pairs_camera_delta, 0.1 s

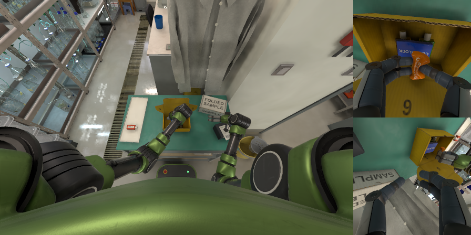R 253 3 851, -65 -7 76, -76 6 -65, 30, tips 0 -24 146, 12 23 147, -12 23 147. L 0 17 938, 10 23 97, -100 4 9, 12, tips 0 22 130, 12 -7 132, -12 -6 132. Base. Head 0 63. Camera 931, 0 -45 -89

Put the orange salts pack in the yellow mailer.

R: position x=+0 y=-1 z=+1 rotation rx=+0.0 ry=-0.1 rz=+0.0 grip=+1 thumb thumb_x=+0 thumb_y=+0 thumb_z=+0 index index_x=+0 index_y=+0 index_z=+0 middle middle_x=+0 middle_y=+0 middle_z=+0 | L: position x=+1 y=+12 z=+28 rotation rx=-6.6 ry=-3.4 rz=+1.1 grip=-12 thumb thumb_x=+0 thumb_y=-3 thumb_z=-1 index index_x=+0 index_y=+3 index_z=-2 middle middle_x=+0 middle_y=+2 middle_z=-2 | base forward=+0 left=+0 turn_left=+0.0 | head pan=+0.1 tilt=+0.0
